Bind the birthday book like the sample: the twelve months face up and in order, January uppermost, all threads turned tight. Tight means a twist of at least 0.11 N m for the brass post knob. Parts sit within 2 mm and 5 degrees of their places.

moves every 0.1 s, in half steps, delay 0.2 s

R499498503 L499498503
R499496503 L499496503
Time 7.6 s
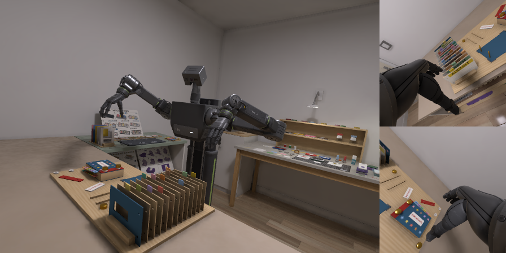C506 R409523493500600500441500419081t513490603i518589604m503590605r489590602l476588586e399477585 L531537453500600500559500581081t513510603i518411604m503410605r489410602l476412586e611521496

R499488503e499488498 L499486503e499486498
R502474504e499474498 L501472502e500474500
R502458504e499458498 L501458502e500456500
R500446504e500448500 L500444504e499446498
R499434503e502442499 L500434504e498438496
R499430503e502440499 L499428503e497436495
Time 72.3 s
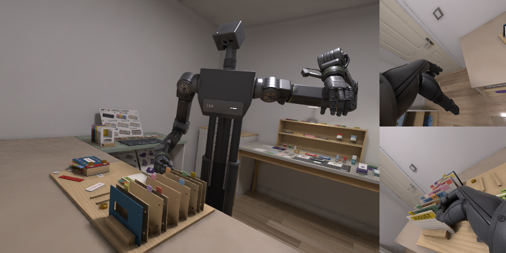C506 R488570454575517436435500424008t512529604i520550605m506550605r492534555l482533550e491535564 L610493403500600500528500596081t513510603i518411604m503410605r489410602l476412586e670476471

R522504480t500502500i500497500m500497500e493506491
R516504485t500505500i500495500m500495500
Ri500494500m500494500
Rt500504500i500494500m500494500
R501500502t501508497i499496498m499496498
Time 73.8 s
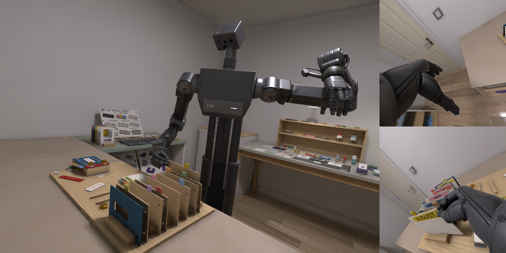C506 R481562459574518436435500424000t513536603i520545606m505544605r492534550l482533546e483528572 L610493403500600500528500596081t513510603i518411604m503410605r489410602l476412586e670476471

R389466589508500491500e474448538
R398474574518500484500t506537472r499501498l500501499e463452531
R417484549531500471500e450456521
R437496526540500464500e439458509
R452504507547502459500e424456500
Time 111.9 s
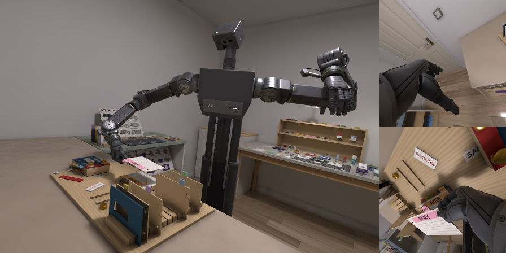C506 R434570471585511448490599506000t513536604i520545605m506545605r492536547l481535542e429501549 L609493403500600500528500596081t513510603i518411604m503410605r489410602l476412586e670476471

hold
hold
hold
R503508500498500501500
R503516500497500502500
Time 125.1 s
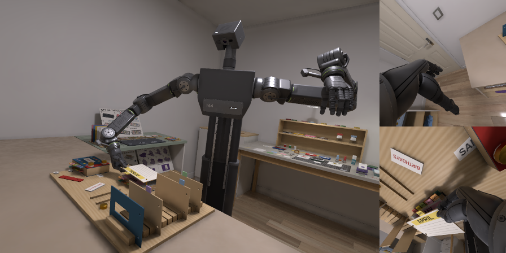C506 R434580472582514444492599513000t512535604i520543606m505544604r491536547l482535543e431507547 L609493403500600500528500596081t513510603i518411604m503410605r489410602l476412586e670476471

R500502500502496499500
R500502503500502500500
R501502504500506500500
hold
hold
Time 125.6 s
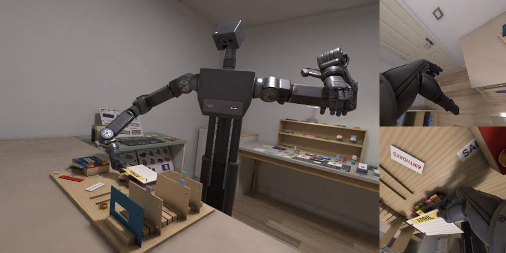C506 R434581471584514447492599514000t512535604i520543606m505544604r491536547l482535543e431508546 L609493403500600500528500596081t513510603i518411604m503410605r489410602l476412586e670476471

hold
R500500500506500508500
R500500500513500517500
R503500500521500524500
R503502500525500529500
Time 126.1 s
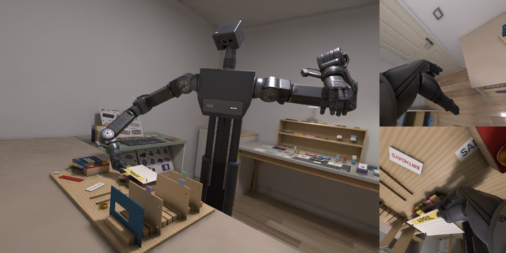C506 R434581471583517446490598515000t512535604i520543606m505544604r491536547l482535543e431506546 L609493403500600500528500596081t513510603i518411604m503410605r489410602l476412586e670476471

R503502500526500530500
R502502499526500530500
R502502499522500528500
R502502499520500525500t506532481i494482490m499483489
R501502502515500519500t502512496i498493498m499494497
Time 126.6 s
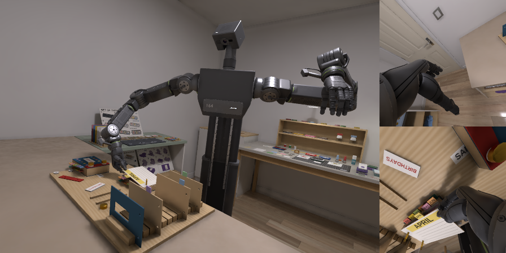C506 R434583471577542451471590532000t512535604i520543606m505545605r491536547l482535543e426497543 L609493403500600500528500596081t513510603i518411604m503410605r489410602l476412586e670476471

R500500503t500499500i499500500m500500499
R498500504t500498500i499501500m501500499
R496498505i500501499m501500499
Rt501498499i500501499m500501499e502506503
Rt501495500i500507499m500505499r500499501l500500501e511522514
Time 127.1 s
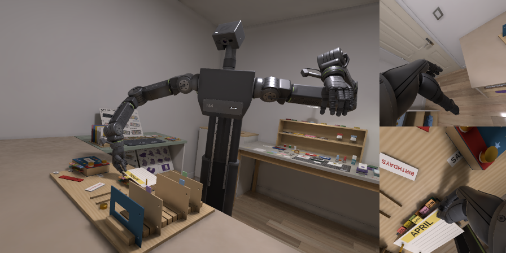C506 R434584471572553455462584539001t511533604i520546606m505547605r491536547l482535543e425495542 L609493403500600500528500596081t513510603i518411604m503410605r489410602l476412586e670476471

Rt501494500m500506499r500500503l500499503e520538520
R498498504t500498501i500503500m500502500r500498505l500499502e527546525
R490494510497498500500e524534527
R482486519490498497500t500502500m500497501l500500501e517512532
R482462519475494494500e512488541
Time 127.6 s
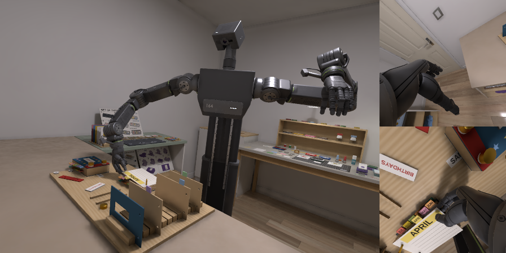C506 R433583472572553455462584539012t512527604i520552605m505552605r491535551l482534545e428501546 L609493403500600500528500596081t513510603i518411604m503410605r489410602l476412586e670476471

R487438513458492492500i500499500r500500502l500500501
R496428505445488497500l500500501
R507432499440486504500l500500501
R518446494439484517500r500500502l500500501
R526460488441484525500l501500501
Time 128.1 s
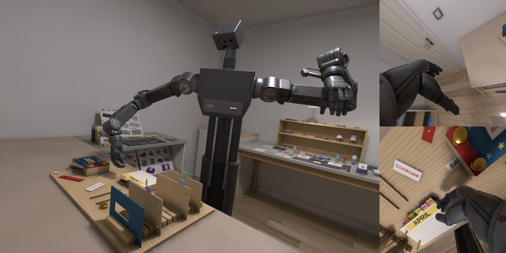C506 R431574474576540448463592517008t512529604i520550605m505550605r491534554l481534547e433500557 L609493403500600500528500596081t513510603i518411604m503410605r489410602l476412586e670476471

R533470484440486531500l501500501
R535476483442486533500l500500501
R537480482443488534500l500500501
R537482482443488534500
R542482480443488534500e577554524
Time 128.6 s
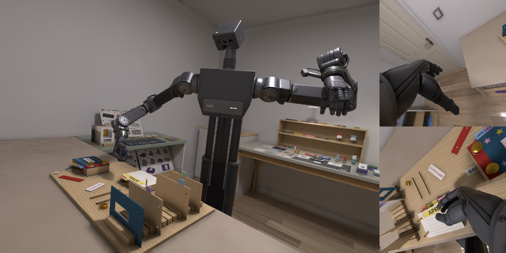C506 R436566471576531442447581475008t512529604i520550605m505550605r491534555l482534548e446509568 L609493403500600500528500596081t513510603i518411604m503410605r489410602l476412586e670476471

R550486479443488534500l500500501e578556516
R562492475445488533500
R578498473445488533500
R598508467447488533500l501499500
R613516463449488532500
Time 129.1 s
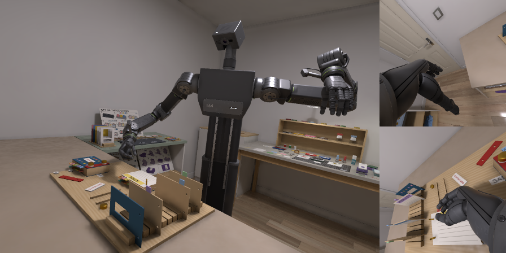C506 R446563466574525438435549443008t512529604i520550605m505550605r491534555l482534550e464521571 L610493403500600500528500596081t513510603i518411604m503410605r489410602l476412586e670476471

R625522459452488530500l501499500
R628526456455488527500e611556460
R620524455462490522500e573536466
R602522456472492516500e538522473
R579518459483496511500e510514480
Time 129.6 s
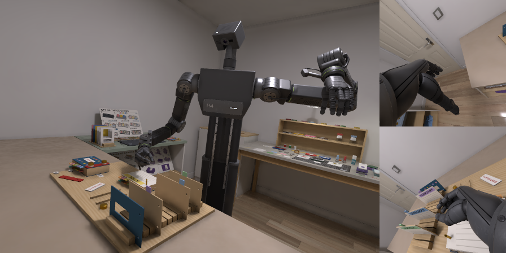C506 R470566457574519436433511426008t512529604i520550605m505550605r492534555l482533550e488535564 L610493403500600500528500596081t513510603i518411604m503410605r489410602l476412586e670476471

R557514463e495510484
R534508476
R517504489
hold
hold
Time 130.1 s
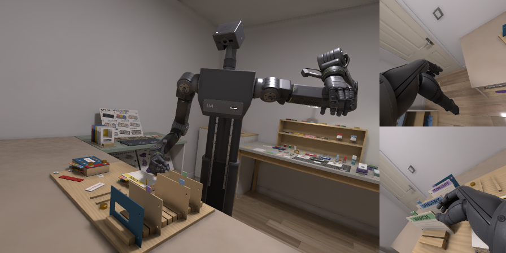C506 R485569449575517436435499424008t512529604i520550605m505550605r492534555l482533550e489538561 L610493403500600500528500596081t513510603i518411604m503410605r489410602l476412586e670476471

hold
hold
hold
R496502501
hold
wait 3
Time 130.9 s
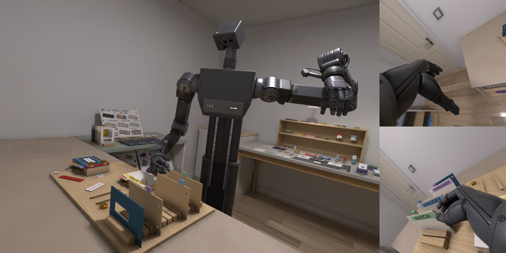C506 R485570449575517436435500424008t512529604i520550605m505550605r492534555l482533550e489538560 L610493403500600500528500596081t513510603i518411604m503410605r489410602l476412586e670476471

R507502492
R516502485502500499500
R522504480
R522504480t500501501i500497500m500497500
R516504485t500503501i500495500m500495500
Rt500504500i500495500m500495500
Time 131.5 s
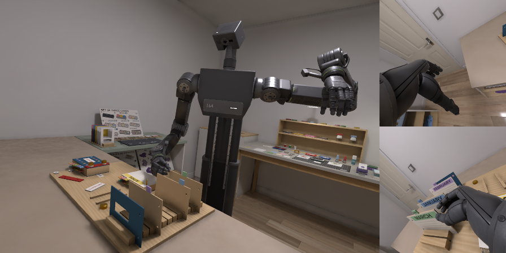C506 R487570447575517436435501424008t512529604i520550605m505549605r492534555l482533550e489539559 L610493403500600500528500596081t513510603i518411604m503410605r489410602l476412586e670476471

Rt500506500i500494500m500495500
Rt501508497i499496498m499496498
R500498503t503525488i496488494m499488493r500500498l500501499
R498494504t506539474i495482489m498482487l500500498
R487480513t508541470i495479488m498480485r500500497
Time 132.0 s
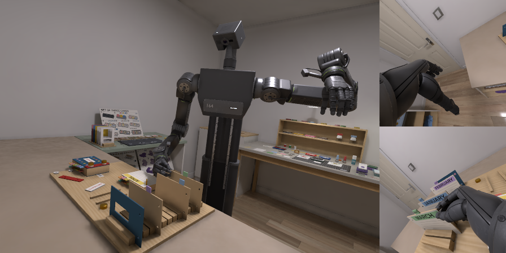C506 R489570445575517436435501424000t512532605i520544605m505544606r492534555l482533550e490539558 L610493403500600500528500596081t513510603i518411604m503410605r489410602l476412586e670476471

R472464522i496478487m497479485l501500498
R454456538r500500498l501500498
R438454551r500500498
R419456568t507540471i495479488r500500498l500500498
R403458583
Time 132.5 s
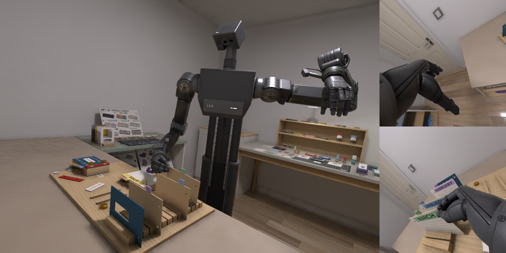C506 R484565449575518436435501424000t512535604i519544605m506544605r492534552l483533547e485535563 L610493403500600500528500596081t513510603i518411604m503410605r489410602l476412586e670476471

R391460595r500500498l500500498e475452552
R388462597e471452548
R392466589507500492500e458446543
R399474576518500484500r500501498l500501499e443442537
R419484553532500473500
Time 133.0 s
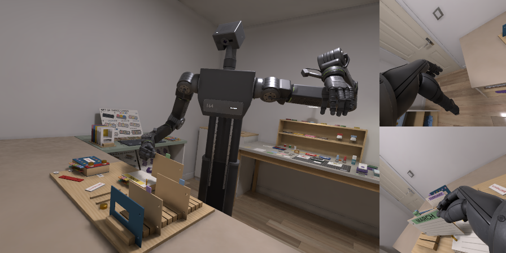C506 R464557466575518436435501424000t512535604i520544605m506544605r492534549l482533544e479525574 L610493403500600500528500596081t513510603i518411604m503410605r489410602l476412586e670476471

R440496531540500464500
R457502513547500459500
R465508504550500456500e408434496
R470510500551502458500e419448484
R472512499551502458500e433462479
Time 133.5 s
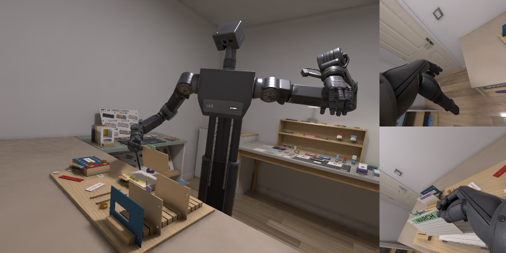C506 R450555475579517441439533428000t512535604i520544605m506544605r492534548l482534543e461511578 L610493403500600500528500596081t513510603i518411604m503410605r489410602l476412586e670476471

R473516498552502460500e438472472
R472520496552504460500e443482466
R471524495553504461500e447490460
R469528493555504463500e443486453
R470530490555504463500
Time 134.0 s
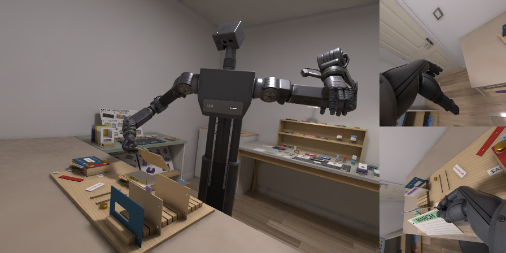C506 R444558475583513445455573449000t512535604i520544605m506544605r492534548l482534543e448505572 L610493403500600500528500596081t513510603i518411604m503410605r489410602l476412586e670476471

R469534489556504464500
R470536488556506464500
R471536489555506467500
R473536491552506470500
R475536494543504474500
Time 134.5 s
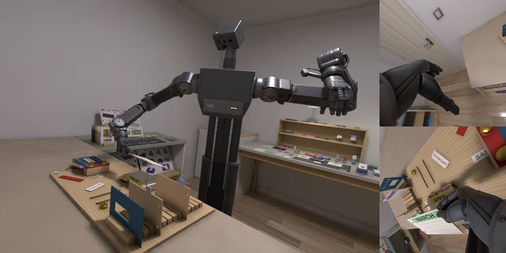C506 R438565473584511448477596483000t512535604i520544605m506544605r492534548l482534543e435501559 L609493403500600500528500596081t513510603i518411604m503410605r489410602l476412586e670476471

R482536496531502484500
R492534499517502492500
R497524500
R501512502
R501502502500500500500
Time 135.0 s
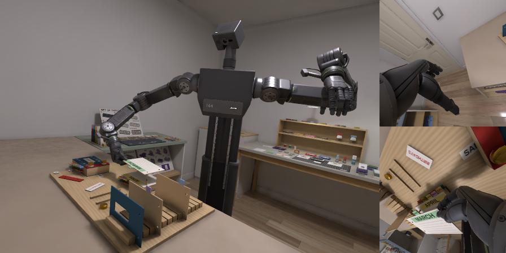C506 R434573472585511448492599508000t512535604i520543605m506544605r492534548l482534543e430504549 L609493403500600500528500596081t513510603i518411604m503410605r489410602l476412586e670476471

hold
hold
R501500502
R502504503
R502512503
R502518503500500497500
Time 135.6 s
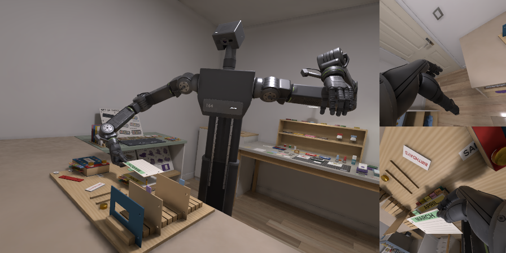C506 R434574471585512448492599509000t512535604i520543605m506544605r492534548l482534543e431504548 L609493403500600500528500596081t513510603i518411604m503410605r489410602l476412586e670476471

R502520503
R501518502
R501516502500500500500
R501514502
R501514502
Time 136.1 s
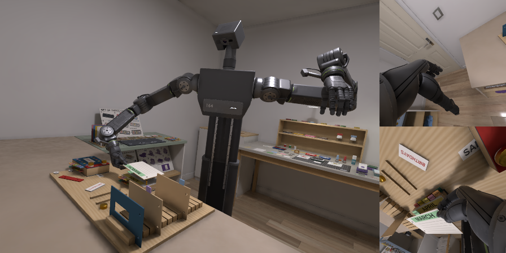C506 R434577472585511448493599509000t512535604i520543605m506544605r492534548l482534543e432508547 L609493403500600500528500596081t513510603i518411604m503410605r489410602l476412586e670476471

R501510502500498500500
R500508500500492500500
hold
R500502503500500500500
R502500503500508500500
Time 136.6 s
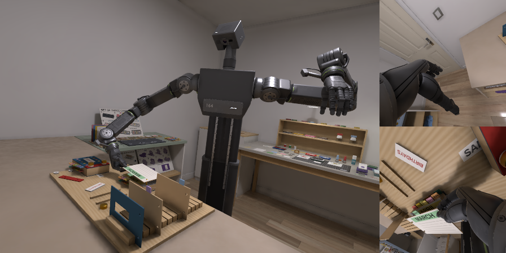C506 R434580472586511450493599509000t512535604i520543605m506544605r492534548l482534543e433510545 L609493403500600500528500596081t513510603i518411604m503410605r489410602l476412586e670476471

R502500503500514500500
R502500503
R501502502500502500500
R502502499500492500500
R500502497500488500500
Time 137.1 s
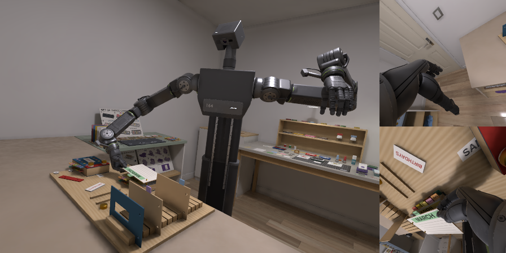C506 R434580472584511446493599509000t512535604i520543605m506544605r492534548l482534543e433509547 L609493403500600500528500596081t513510603i518411604m503410605r489410602l476412586e670476471

R500502500
R500502503500500500500
R501502504500504500500
hold
hold
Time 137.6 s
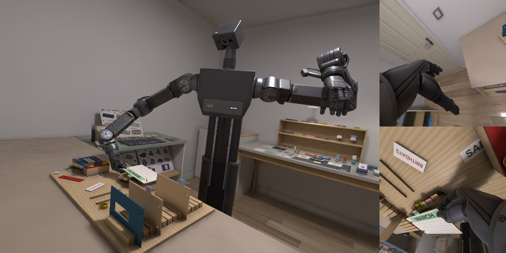C506 R434581472586511450493599509000t512535604i520543605m506544605r492534548l482534543e433510545 L609493403500600500528500596081t513510603i518411604m503410605r489410602l476412586e670476471

hold
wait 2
R501498502
R503496500
hold
hold
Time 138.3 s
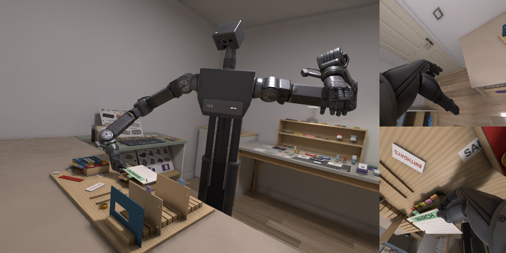C506 R434581472585511449493599509000t512535604i520543605m506544605r492534548l482534543e433510546 L609493403500600500528500596081t513510603i518411604m503410605r489410602l476412586e670476471

hold
R501500502506500508500
R501500502513500517500t507539472r500501499l500501500
R501500502521500524500e473452501
R503500500524500527500
R503500500525500529500
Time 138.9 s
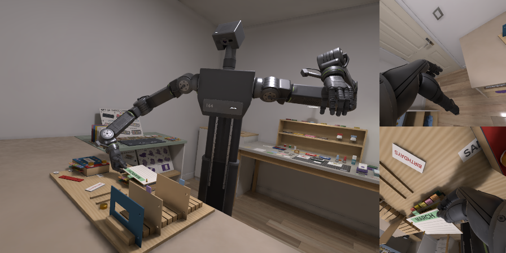C506 R434581471584518449488598513000t512535604i520543605m506544605r492535547l482534543e431507546 L609493403500600500528500596081t513510603i518411604m503410605r489410602l476412586e670476471

R503500500525500529500
R501500502524500527500m497478484r499501500
R501502502520500525500t505531482i496484492m498482489
R500500500513500517500t501511496i499494498m499493497r500500499
R500500503t500499500i500500499m500500499r501499500
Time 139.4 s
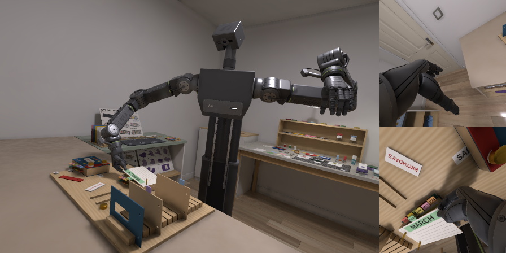C506 R434582472578542455469590530000t512536603i520544605m506545606r491536547l482535543e426498543 L609493403500600500528500596081t513510603i518411604m503410605r489410602l476412586e670476471

R498498504t500498500i500501499m500500499
R495498506t501500500i499499500m500498499
R487492513496500501500t501500500i500499500m500499499
R478484520489498499500t500497500i500502500m500502499
R478462520473494498500t500497499i500504499m500504499
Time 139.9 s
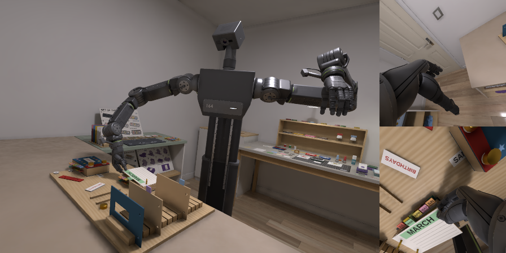C506 R434583472576549457464587534001t512532604i520546606m506547606r492535547l482535543e425496543 L609493403500600500528500596081t513510603i518411604m503410605r489410602l476412586e670476471

R483442511460492498500m500503500e492434526
R491432492448488505500t500499500i500502500r500499502l500499503e510466548
R496436472441486513500r499499505e528510562
R495448458439486522500t501500501r499499504l501498503e537542560
R498460448436486529500l501498503e538554549
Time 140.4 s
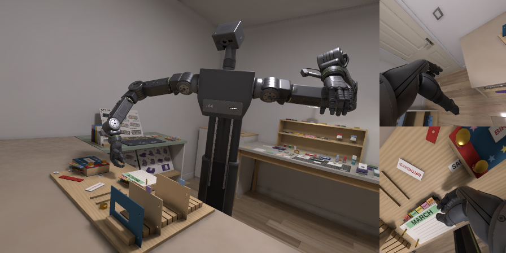C506 R430574473578538450462592511007t512529603i520549605m506550605r492534548l482534545e425488549 L609493403500600500528500596081t513510603i518411604m503410605r489410602l476412586e670476471

R500470442437486533500r500500502
R502474438439488535500
R503476435439488535500r500500502l500500501
R506478432439488535500r500500502
R512484427439488535500l500500501
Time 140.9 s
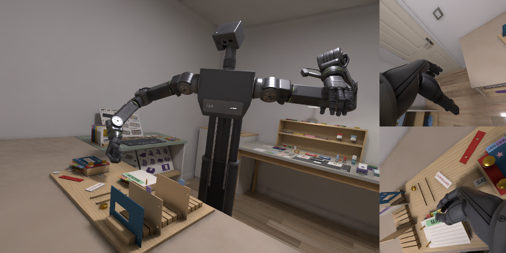C506 R430566462576531443445577469007t513529604i520549605m506550605r492534553l482532548e433500557 L609493403500600500528500596081t513510603i518411604m503410605r489410602l476412586e670476471

R521490420439488535500r500500502
R536498406439488535500l500501501
R552508394440488534500
R566518383445488533500
R578524376448490530500
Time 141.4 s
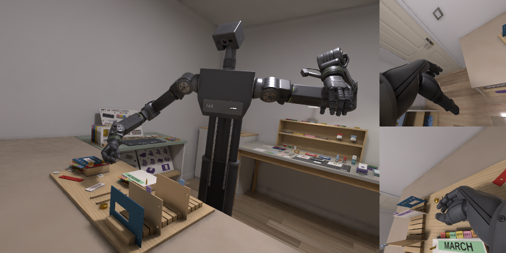C506 R433563445575525438434541437007t513529604i520549605m506550605r492533556l482533550e448525551 L609493403500600500528500596081t513510603i518411604m503410605r489410602l476412586e670476471

R582526381454492526500
R582524393463492521500
R575520414475494514500
R567514433
R547508456495500504500
